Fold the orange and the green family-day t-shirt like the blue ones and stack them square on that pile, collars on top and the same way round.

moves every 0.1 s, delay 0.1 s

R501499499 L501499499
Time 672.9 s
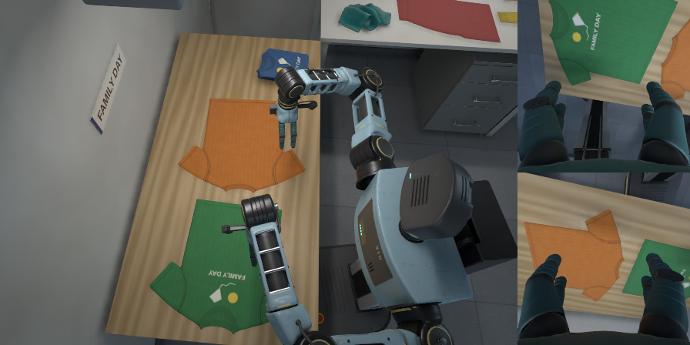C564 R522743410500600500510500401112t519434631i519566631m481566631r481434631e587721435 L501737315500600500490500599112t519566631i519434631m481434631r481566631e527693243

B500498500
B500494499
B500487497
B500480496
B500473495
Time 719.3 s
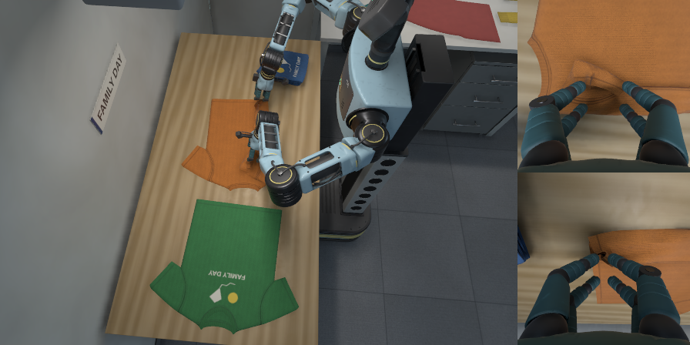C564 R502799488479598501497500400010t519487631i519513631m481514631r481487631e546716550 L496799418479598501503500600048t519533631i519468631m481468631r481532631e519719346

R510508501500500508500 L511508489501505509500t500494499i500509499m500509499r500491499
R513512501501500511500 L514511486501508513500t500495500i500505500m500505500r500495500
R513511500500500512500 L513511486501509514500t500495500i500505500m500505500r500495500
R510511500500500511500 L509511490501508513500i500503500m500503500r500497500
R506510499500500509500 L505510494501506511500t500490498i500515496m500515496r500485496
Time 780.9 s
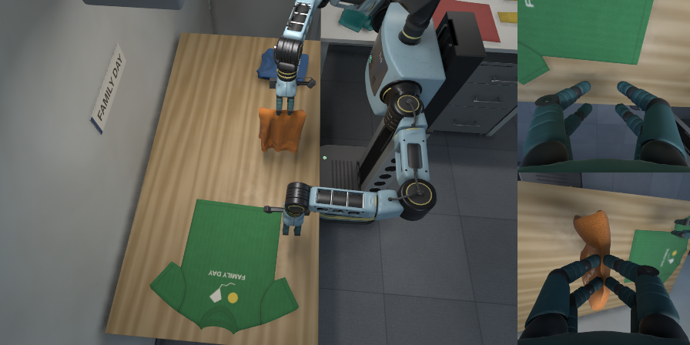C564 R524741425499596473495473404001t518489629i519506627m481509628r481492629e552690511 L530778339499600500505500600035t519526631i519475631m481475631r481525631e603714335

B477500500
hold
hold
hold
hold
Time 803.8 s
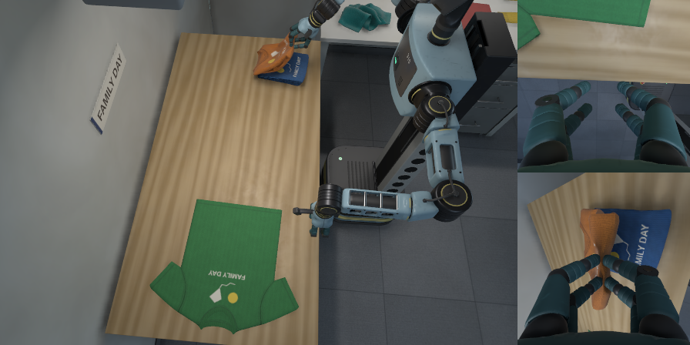C564 R539772537450586510584551483000t519489629i519506627m481508628r481491629e619711585 L549778338500600500505500600035t519526631i519475631m481475631r481525631e626714333

R518518497501500505500
R517518497501500505500
R516518497501500505500
R515518497501500505500
R514519497501500505500
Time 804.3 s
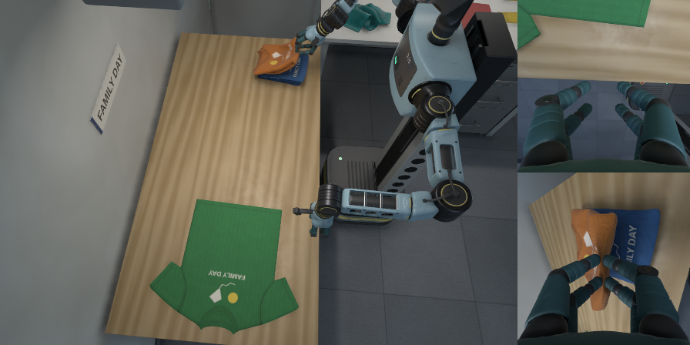C564 R545780535444582512580557483000t519489630i519505627m481508628r481491629e623714586 L549778338500600500505500600035t519526631i519475631m481475631r481525631e626714333

R513519498501500505500
R512518498501500505500
R509513499
R506507499
hold
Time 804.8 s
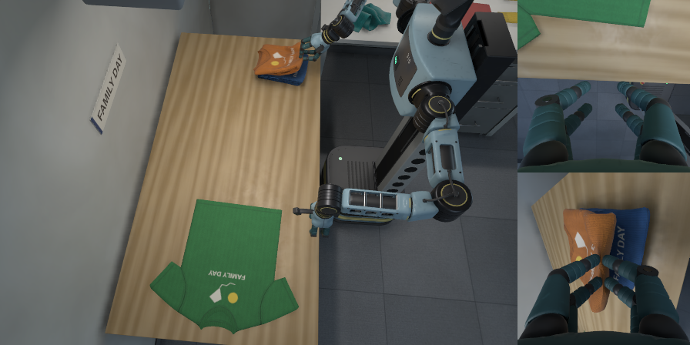C564 R550787535439578513576562484000t519489630i519505627m481508628r481491629e624717587 L549778338500600500505500600035t519526631i519475631m481475631r481525631e626714333

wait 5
R500500501
hold
hold
hold
hold
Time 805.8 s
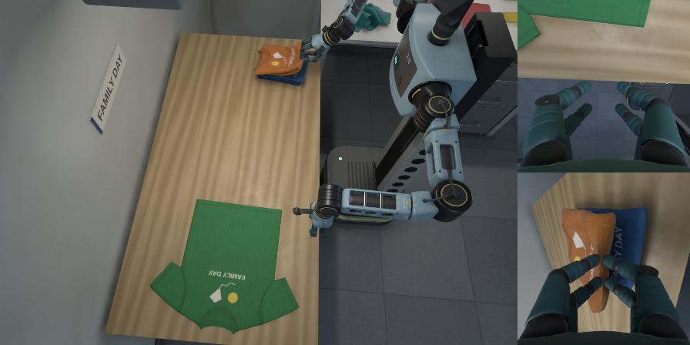C564 R550788534439578513576563484000t519489630i519505627m481508628r481491629e624717587 L549778338500600500505500600035t519526631i519475631m481475631r481525631e626714333

R501499500
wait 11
R503504500500500501500
R506509500500500502500
R508512499501500503500
R509513499501500504500
R508513499
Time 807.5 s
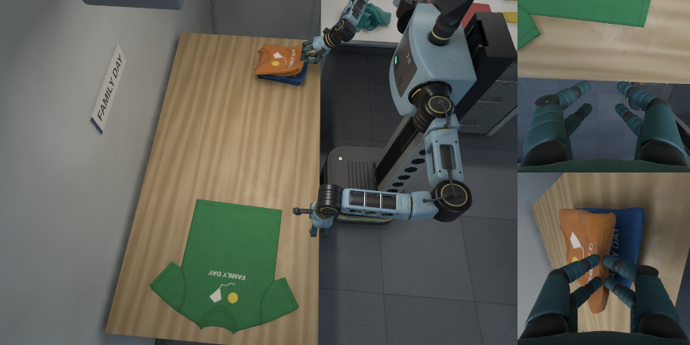C564 R551790534437577513575564484000t519489630i519505627m481508628r481491629e624718587 L549778338500600500505500600035t519526631i519475631m481475631r481525631e626714333

R508513499500500503500
R508513499500499503500
R508513498500499503500
R508513499
R507512499501500502500
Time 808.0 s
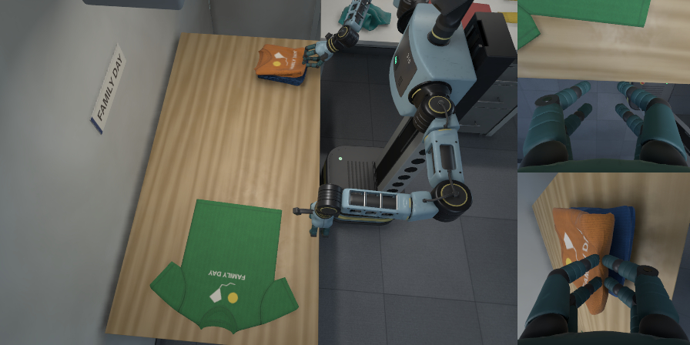C564 R554795533434574513572567485000t519489630i519505627m481508628r481491629e623720586 L549778338500600500505500600035t519526631i519475631m481475631r481525631e626714333

R507512499501500502500
R506510499
R505508499500500502500
R504504500
hold
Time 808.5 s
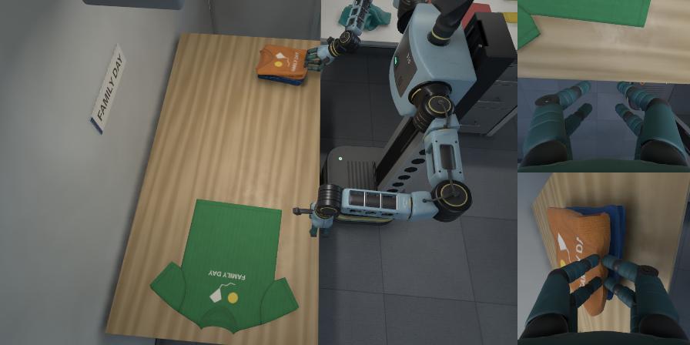C564 R556800533432572514571569485000t519489630i519505627m481508628r481491629e622722586 L549778338500600500505500600035t519526631i519475631m481475631r481525631e626714333

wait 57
Rt500521488i500475483m500472482r500530480
R502499500t500520490i500477486m500474484r500528482
R503498500500500499500t500514493i500484491m500481490r500521488
R504498500500500498500t500501499i500501500m500499499r500503498
R506497500500500497500t500491501i500514503m500512502r500489501
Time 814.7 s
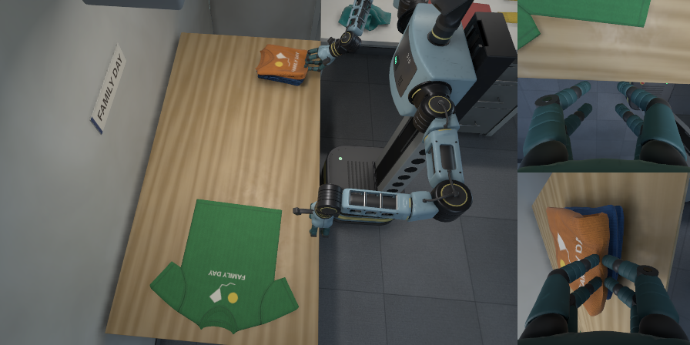C564 R557800533432572514571569485001t519488630i519506627m481508628r481491629e622722586 L549778338500600500505500600035t519526631i519475631m481475631r481525631e626714333

R507497499499500497500i500515504m500513503r500489502
R509496499499500496500t500488502i500518504m500516503r500485502
R509496498499500495500t500493501i500510502m500509501r500491501
R509495498499500494500
R507494499499500494500t500498500i500503500m500503500r500497500
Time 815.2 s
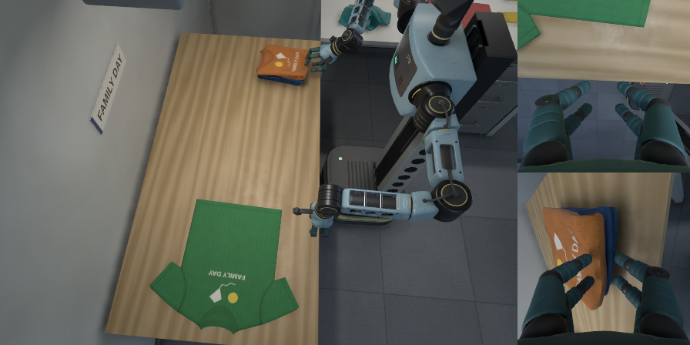C564 R560798532436576513574565485031t519476631i519523631m481523631r481477631e624721586 L549778338500600500505500600035t519526631i519475631m481475631r481525631e626714333

R505492500499500494500r500498500
R504490500498500494500t500497500i500503500m500503500r500497500
R501488501498500492500r500497500
R499486502498500490500t500496500i500504500m500504500r500496500
R496482503498500489500
